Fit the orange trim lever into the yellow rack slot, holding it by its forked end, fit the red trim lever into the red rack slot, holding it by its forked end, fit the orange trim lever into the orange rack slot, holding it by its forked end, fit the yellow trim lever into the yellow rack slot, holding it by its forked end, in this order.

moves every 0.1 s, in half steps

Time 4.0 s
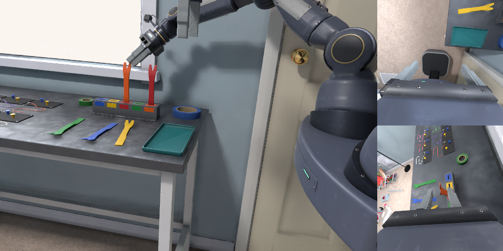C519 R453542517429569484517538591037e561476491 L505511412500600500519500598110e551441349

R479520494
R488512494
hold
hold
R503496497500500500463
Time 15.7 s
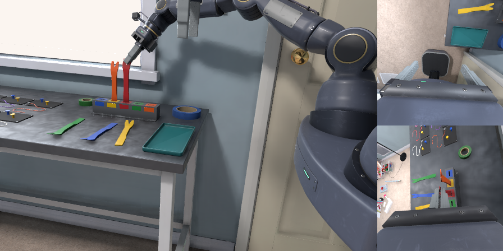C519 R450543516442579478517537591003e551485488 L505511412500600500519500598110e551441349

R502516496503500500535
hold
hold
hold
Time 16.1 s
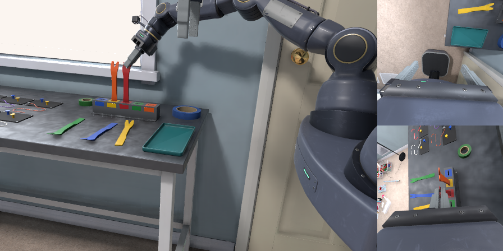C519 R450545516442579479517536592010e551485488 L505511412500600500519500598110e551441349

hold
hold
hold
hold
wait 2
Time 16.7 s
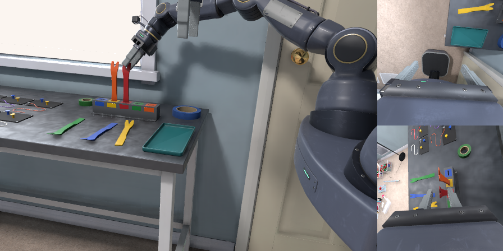C519 R450545516442579479517536592038e551485488 L505511412500600500519500598110e551441349

R512478506
R519458513
R508448519499504508500
R491454518501508517500
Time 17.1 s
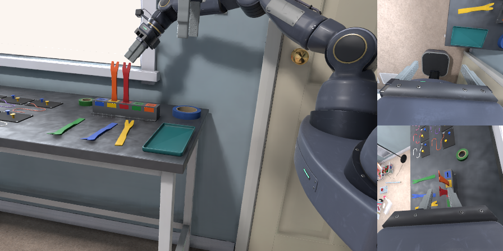C519 R452538519439577480517537591038e553482488 L505511412500600500519500598110e551441349

R479470512501508520500
R478486502501506514500
R484496500502504509500
hold
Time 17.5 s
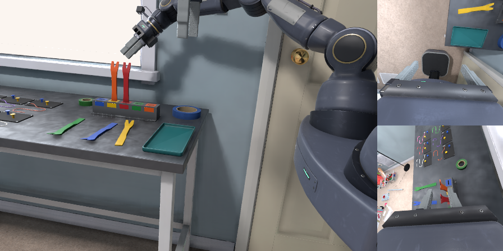C519 R448535521432571484517538591038e554482489 L505511412500600500519500598110e551441349

hold
hold
R488514494
R474530490
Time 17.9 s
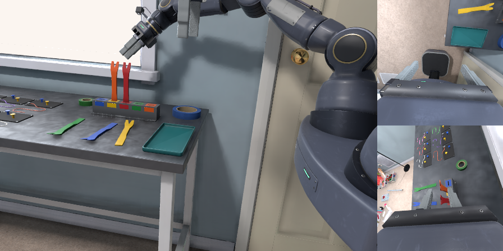C519 R446537520432571484517538591038e553482489 L505511412500600500519500598110e551441349

R467536488
R471528490
R477524493
R479520494
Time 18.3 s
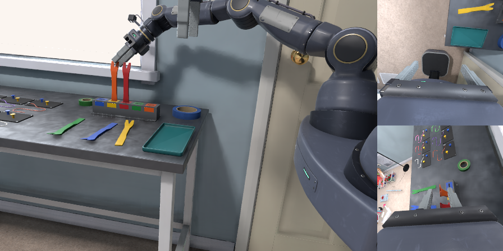C519 R440544519432571483517538591038e547491487 L505511412500600500519500598110e551441349

R488510494
hold
R503496497
R503498497500500500462
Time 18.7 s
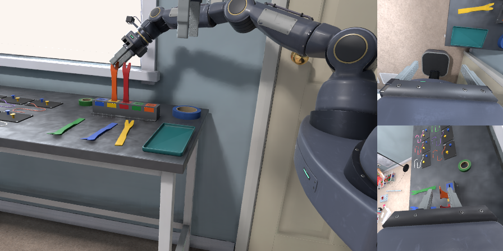C519 R439545519432571484517538591038e545494487 L505511412500600500519500598110e551441349

hold
hold
hold
hold
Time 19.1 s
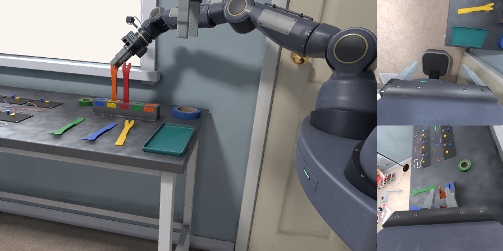C519 R439545519432571483517538591018e545495486 L505511412500600500519500598110e551441349

hold
hold
hold
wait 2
R503474497
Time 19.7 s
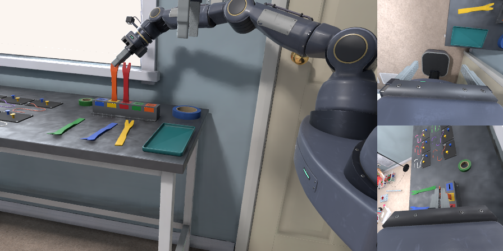C519 R439545519432571483517538591003e545495486 L505511412500600500519500598110e551441349

R503450497
R502432496
R505436493
R512452480
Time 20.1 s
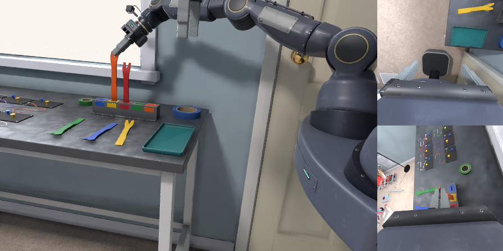C519 R439534519432571484517538591003e545492485 L505511412500600500519500598110e551441349

R524476463
R538488454503500500500
R564492461
R587496471
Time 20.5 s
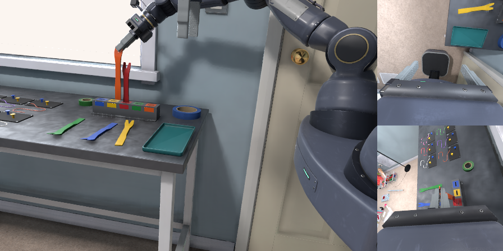C519 R446530511431571485517536592003e556474485 L505511412500600500519500598110e551441349

R594500483
R586502492
R580504500
R572504503
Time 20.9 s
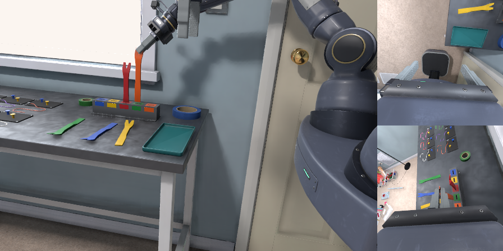C519 R464531510431571485517537591003e571462487 L505511412500600500519500598110e551441349

R563502505
R551500503
R528500500
R510500500
